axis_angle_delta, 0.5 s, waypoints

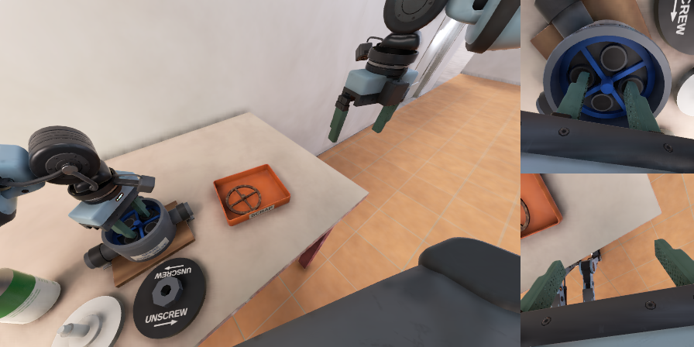R 468 -337 250, 0 0 -100, 0 -100 0, 110. L 496 192 86, 0 0 -100, -90 44 0, 44. Base. Camera 212 -25 463, 66 -22 -72, -31 -95 0

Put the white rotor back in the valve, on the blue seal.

right position: 0.0 0.0 0.0
left position: -1.6 0.9 4.3
